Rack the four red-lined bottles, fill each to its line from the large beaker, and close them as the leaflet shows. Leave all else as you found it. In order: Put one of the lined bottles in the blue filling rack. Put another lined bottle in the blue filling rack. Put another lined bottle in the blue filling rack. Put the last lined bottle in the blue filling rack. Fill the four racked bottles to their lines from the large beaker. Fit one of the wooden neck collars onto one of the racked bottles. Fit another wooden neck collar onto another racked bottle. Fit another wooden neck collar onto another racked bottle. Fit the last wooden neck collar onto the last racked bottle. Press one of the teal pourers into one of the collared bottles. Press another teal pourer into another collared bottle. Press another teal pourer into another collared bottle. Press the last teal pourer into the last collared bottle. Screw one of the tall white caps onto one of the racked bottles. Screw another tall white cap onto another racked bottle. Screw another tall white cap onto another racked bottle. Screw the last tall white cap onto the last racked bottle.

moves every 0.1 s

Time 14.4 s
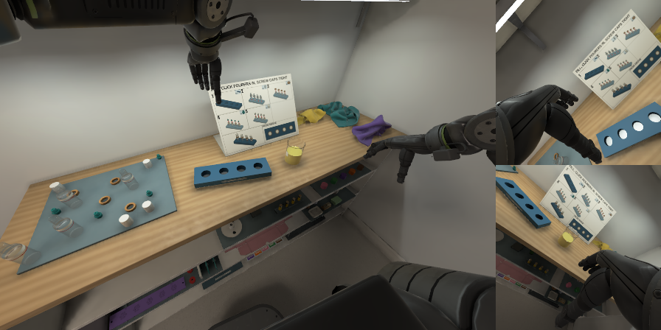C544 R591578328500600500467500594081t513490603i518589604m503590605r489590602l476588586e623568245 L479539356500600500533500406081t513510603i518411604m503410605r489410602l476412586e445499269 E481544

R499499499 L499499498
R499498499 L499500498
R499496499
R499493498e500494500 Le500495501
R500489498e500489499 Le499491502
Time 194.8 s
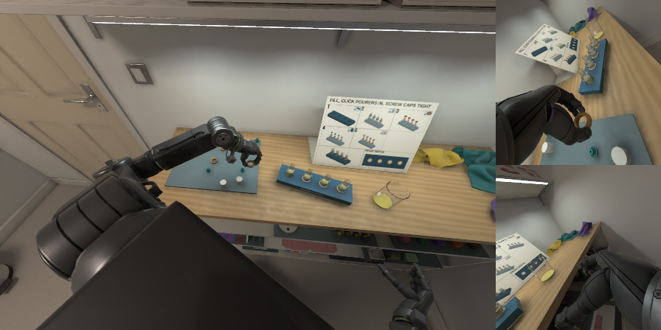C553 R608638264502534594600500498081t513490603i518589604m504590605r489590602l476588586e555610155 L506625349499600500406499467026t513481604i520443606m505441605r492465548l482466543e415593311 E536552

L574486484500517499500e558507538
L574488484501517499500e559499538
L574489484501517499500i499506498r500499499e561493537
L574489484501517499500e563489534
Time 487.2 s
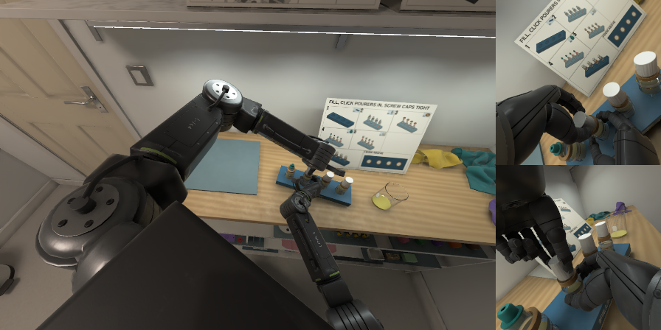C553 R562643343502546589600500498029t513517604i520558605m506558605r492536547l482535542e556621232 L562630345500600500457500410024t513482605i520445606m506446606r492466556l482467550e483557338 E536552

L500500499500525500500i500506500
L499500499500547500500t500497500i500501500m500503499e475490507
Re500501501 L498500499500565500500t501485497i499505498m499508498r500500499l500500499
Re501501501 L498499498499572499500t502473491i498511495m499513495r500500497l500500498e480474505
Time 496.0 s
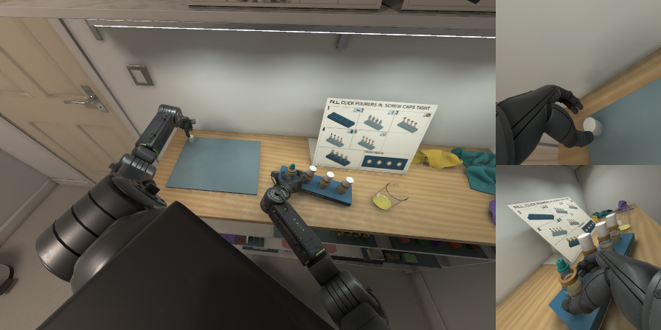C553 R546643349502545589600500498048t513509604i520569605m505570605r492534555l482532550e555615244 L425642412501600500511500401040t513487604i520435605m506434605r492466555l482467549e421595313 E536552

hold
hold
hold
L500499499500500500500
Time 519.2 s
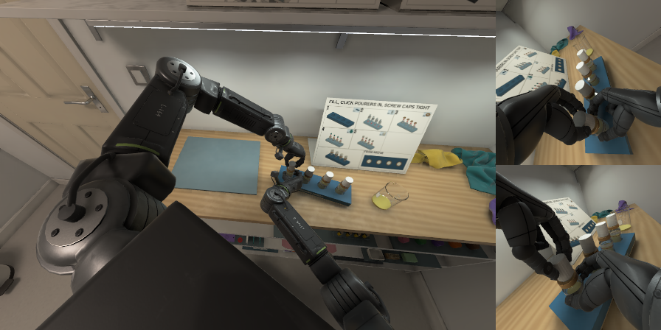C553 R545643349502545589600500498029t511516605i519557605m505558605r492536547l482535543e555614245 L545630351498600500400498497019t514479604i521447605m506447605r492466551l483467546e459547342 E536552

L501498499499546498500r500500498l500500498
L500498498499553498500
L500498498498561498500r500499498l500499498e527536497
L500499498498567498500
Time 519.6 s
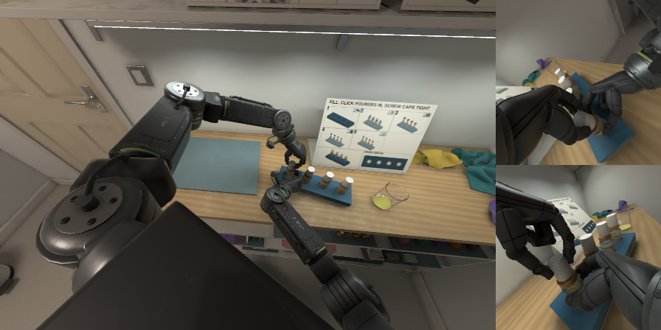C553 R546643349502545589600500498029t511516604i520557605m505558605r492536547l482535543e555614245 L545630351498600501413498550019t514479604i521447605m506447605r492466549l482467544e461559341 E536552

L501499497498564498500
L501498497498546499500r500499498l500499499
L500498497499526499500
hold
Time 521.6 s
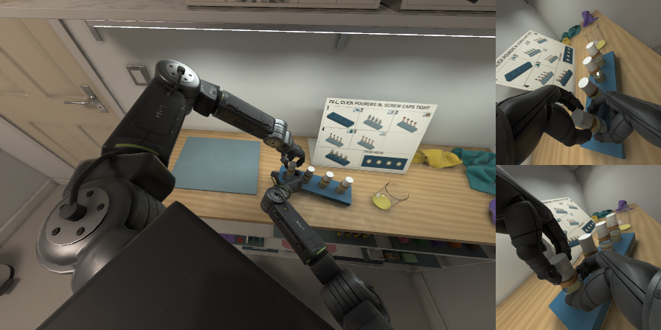C553 R546643349502545589600500498029t512517604i520558605m505559606r492536547l482535543e555614245 L545631350497600498407497465032t513483604i520438605m506438605r492465553l482467548e459548342 E536552

L502497501502427499500r500500502l500500501e513531499
Re500500501 L503496502503425498500l500500501e530521499
L502496501503438498500r500500502l500500501e535512498
L501497500503456499500
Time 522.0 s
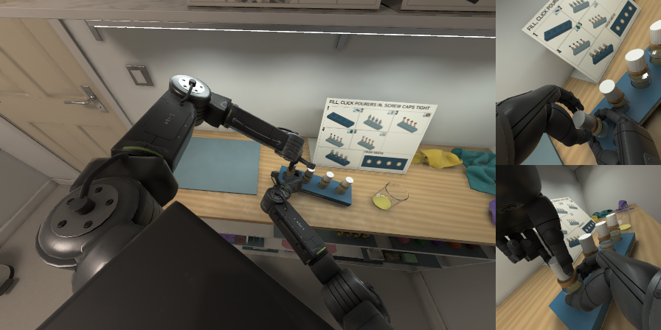C553 R546643349502545589600500498029t512517604i520558605m505559606r492536547l482535543e555614245 L545630351500600498453498412032t513483604i520438605m506438605r492466555l482468550e464556341 E536552

L500498499502474500500r500501501
hold
L500499499
hold
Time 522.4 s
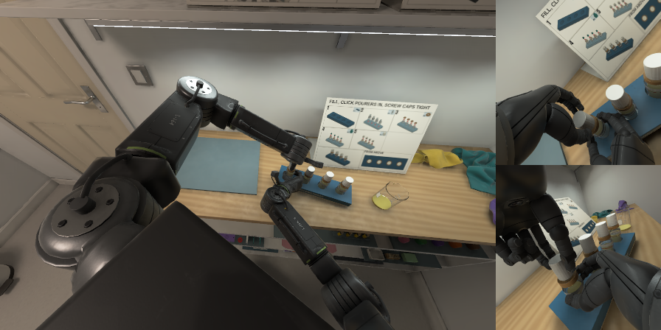C553 R546643349502545589600500498029t512517604i520558605m505559606r492536547l482535543e555614245 L545630351500600499468499405032t513483604i520438605m506438605r492466555l482468550e468557341 E536552

hold
hold
L500499499501501500500t500496500i500505500m500504500
L500499499501502500500
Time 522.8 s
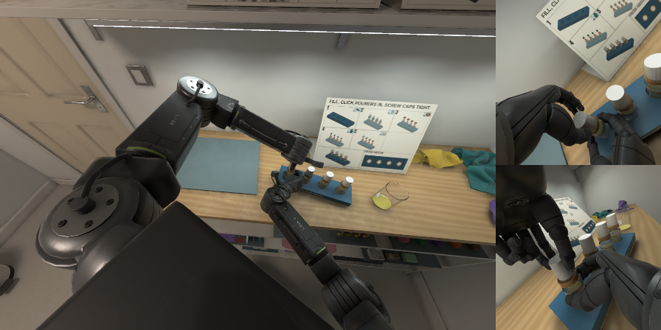C553 R546643349502545589600500498029t512517604i520558605m505559606r492536547l482535543e555614245 L545630351500600500468500405028t513481604i520441605m506440605r492466555l482468550e468556341 E536552

L500499498500503500500t500496500i500505500m500504500
L500499498500503500500t500501500i500505500m500504500
L500499499500503500500i500505500m500504500
L500500499500507500500i500501500m500504500
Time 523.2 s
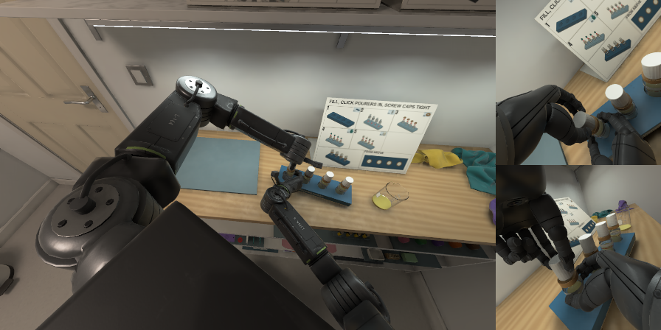C553 R546643349502545589600500498029t512517604i520558605m505559606r492536547l482535543e555614245 L545630351500600500465500406024t513482604i520446606m506445605r492466555l482468550e468556341 E536552

L500500499500523500500i500499500m500504500
L500500498500542500500m500505500e475489502
L500500498500558500500t500491499i499506499m499503499r500500499
L499500498499564500500t501482496i498510497m499506497r500500498l500499498
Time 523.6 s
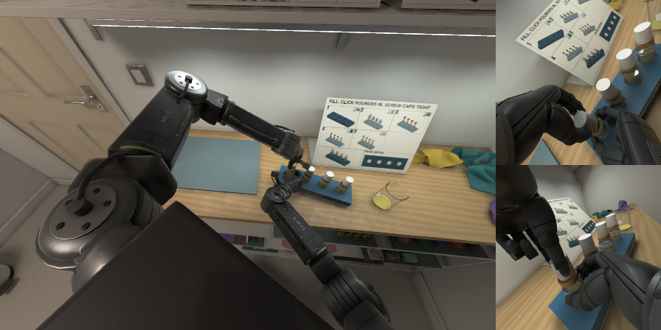C553 R546642349502545589600500498029t512517604i520558605m505559606r492536547l482535543e555614245 L545630351499600500430499429021t513480604i520446606m505448605r492466555l482467550e462554342 E536552

Re500499501 L500499498499559499500t502476492i498513495m499509495r500500497l501500498e487477500
L500499499500550498500t501478493l501500498
L501498499500543498500i498513496r500500498l501500498
L501498500500539498500r500500498e507486499
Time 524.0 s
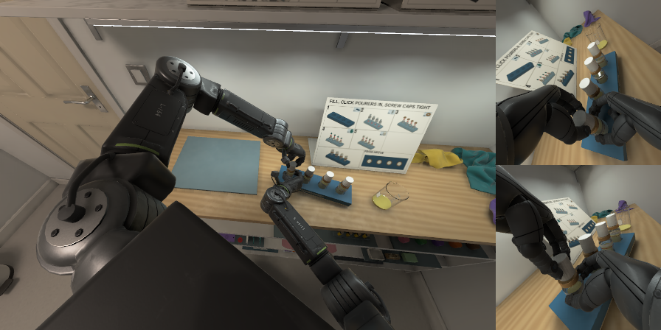C553 R546642349502545589600500498029t512517604i520558605m505559605r492536547l482535543e555614245 L545630350498600499403498476019t513478604i520445605m504447604r492467552l483467547e460547342 E536552

Re499498501 L501498501500538499500t501480493r500500498l500500498
L501498501501539499500e491534500
L500498500500542499500i499514495r500500498l500500498
L499499498499550498500
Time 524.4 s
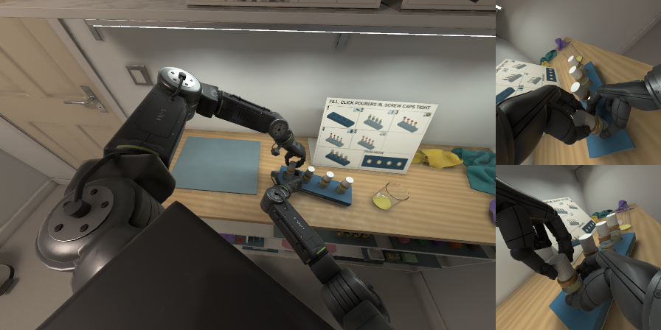C553 R546643349502545589600500498029t512517604i520558605m505559606r492536547l482535543e555614245 L545630351498600500401498516019t513478604i521445605m504448604r492467550l482467545e459552341 E536552

L499498498499559498500e521538497
L500498497499566498500t500480493r500499498l500499499
L501498497499567498500
L501498497499552498500
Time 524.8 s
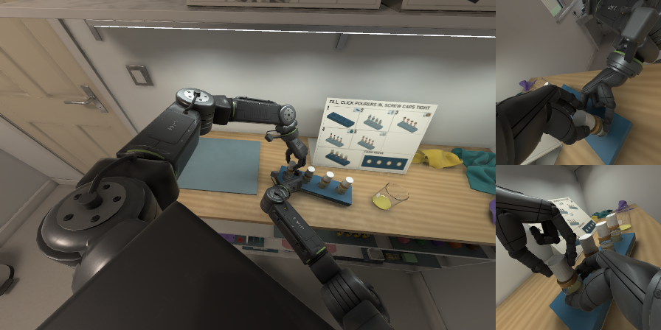C553 R546643349502545589600500498029t512516604i520558605m505558605r492536547l482535543e555614245 L545630351499600500432499574019t512478604i521446605m504447604r492466548l482466544e467563340 E536552

hold
Lr499499499l500499499
Lt501486497i497511497m501507498
Lt501487497m501506498
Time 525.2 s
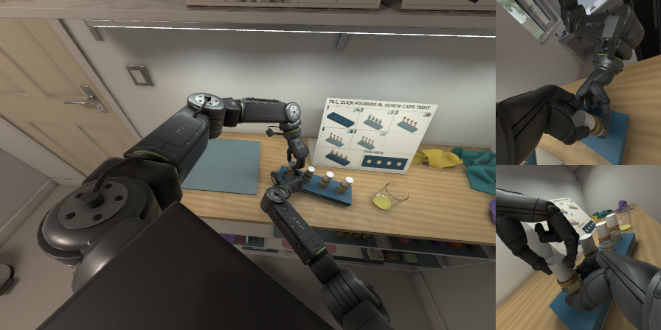C553 R545643349502545589600500498029t512517604i520558605m505558605r492536547l482535543e555614245 L545630351500600500447501585019t512478604i521446605m505447605r491465547l482465543e473565339 E536552

Lr500499500
Lt501489497i498508498m500505498
L500499499500496501500t501495499i500503499m500502499
L500499499500489501500t500500499i500499500m499500500r500501500
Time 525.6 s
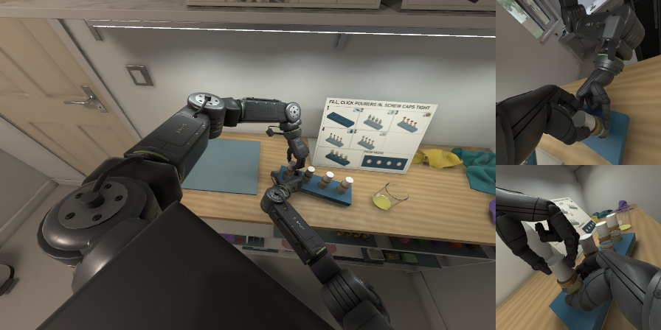C553 R545643349502545589600500498029t512517604i520558605m505558605r492536547l482535543e555614245 L545630351500600500446500584021t512479604i521445606m505446605r492464547l482465543e473565339 E536552

L500499499500472501500t500501500i500499500m500499500e477493504
L499499499501453500500t500502500i500498500m500498500
L499499499501438500500t500502500i500498499e454478506
L499499498501431500500t500505500i500494500m500495500r500500501l500500501
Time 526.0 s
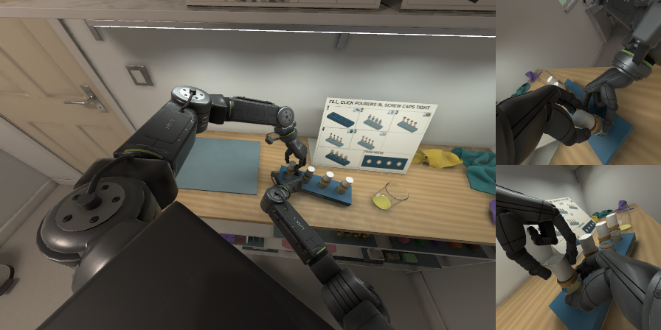C553 R546643349502545589600500498029t512517604i520558605m505558606r492536547l482535543e555614245 L545630351498600501419498558025t511481604i521443606m505444605r492465547l482465543e464562341 E536552

L500498497500435498500t501503500i499494499m500494499r500502502l501502502e479458504
L501498496499444497500m500495500r500501505l500502504
L501498495499453497500t501499500i499499500l500501503e502462500
Re500499501 L500499494498455498500i500501500r500500503e497490500
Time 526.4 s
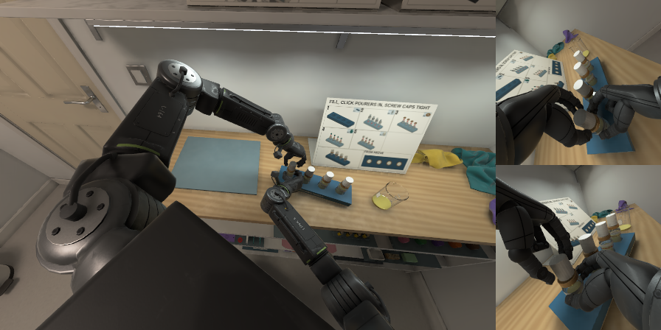C553 R546643349502545589600500498029t512517604i520558605m505558606r492536547l482535543e555614245 L545630351498600501400498493033t512484604i520437605m505438605r492467552l482467546e460549342 E536552

Re500499502 L500499495499448499500r500500502l500499503e492515500
L500498498500439499500i500501500r500500502e494528500
Re499499501 L502496501502431498500l500500501
L503495503503432498500r500500502l500500501
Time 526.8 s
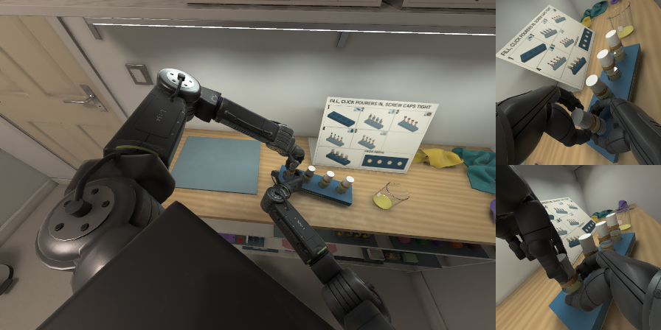C553 R546642349502545589600500498029t512517604i520558605m505558606r492536547l482535543e556614245 L545630350498600498423497437032t512483604i520438605m505438605r492467554l482466548e459553341 E536552

L503496501503444498500
L502498500503461499500e522507499
L500499499502478500500l501501501
hold
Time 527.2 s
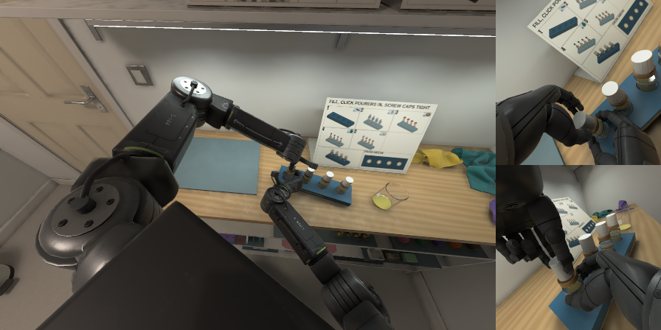C553 R546643349502545589600500498029t512517604i520558605m505558606r492536547l482535543e555614245 L545630351500600499454500411032t512483604i520438605m505438605r492467555l482467549e465557341 E536552

hold
hold
hold
Li500501500m500501500
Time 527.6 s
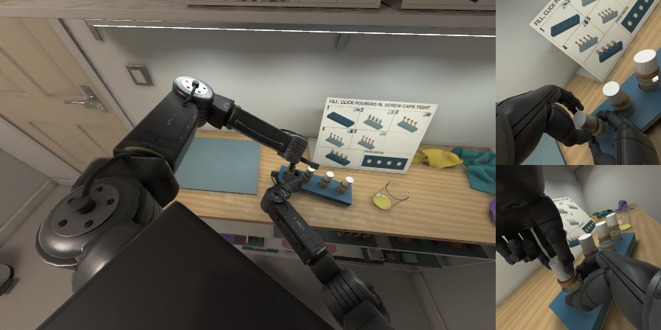C553 R546643349502545589600500498029t512517604i520558605m505558606r492536547l482535543e555614245 L545630351500600500457500410032t512483604i520438605m505438605r492467555l482467550e466557341 E536552

L500499499500502500500t500496500i500505500m500505500
hold
L500499499500503500500t500496500i500505500m500505500
L500499498500503500500t500501500i500505500m500505500
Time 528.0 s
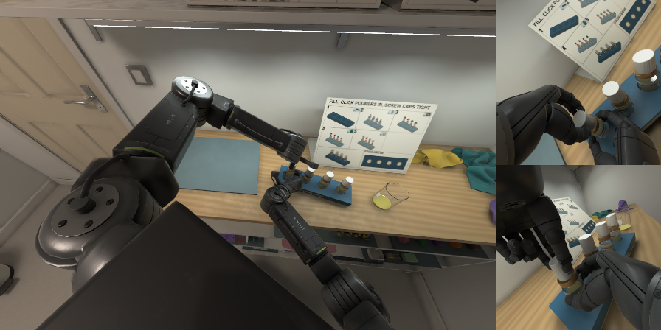C553 R546643349502545589600500498029t512517604i520558605m505558606r492536547l482535543e555614245 L545630351500600500455500410024t513480604i520443605m505443605r492467555l482467550e465557341 E536552

L500499498500506500500i500505500m500505500
L501499498500516500500i500499500m500505500
L501500499500529500500t500495499i500503499m500502499
L500500499500539500500t501482496i499508498m500507497r500499498l500500498e480489501
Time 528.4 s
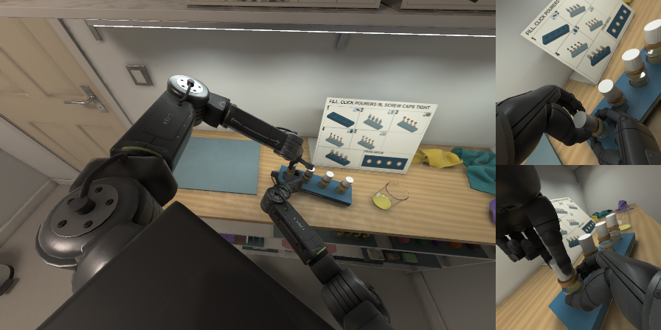C553 R546643349502545589600500498029t512517604i520558605m505558606r492536547l482535543e555614245 L545630351499600500444499417023t513481604i520445605m505447605r492467555l482467550e463556341 E536552

L500499499500543499500t502477493i498512496m500509495r500500497
Ri498485495 L500499499500539499500t502477493i498512496m500510495l501500498
L500499499500531499500t502475491i498514495m500512494r500500498l501500498
L500499499500525499500t502473490i498515495m500513494r500500498
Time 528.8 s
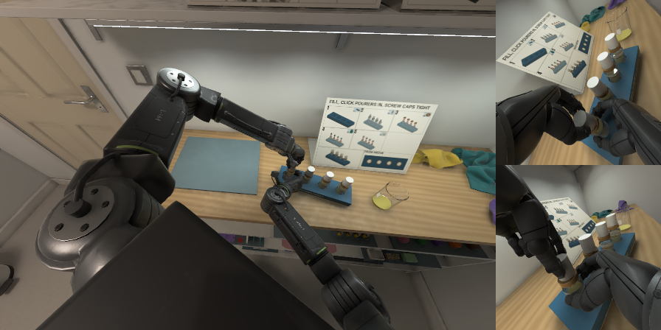C553 R546643349502545589600500498029t512517604i519558605m505558606r492536547l482535543e555614245 L545630351499600500413499450019t513478604i520446605m505448605r492467552l483467547e458553342 E536552

L500499498500522499500t501480494i498511496m500509496r500500498l500500498
L500499498500521500500r500500498l500500498
L500499499500520500500r500500498
L500499499500520500500r500500498l500499498e504493500
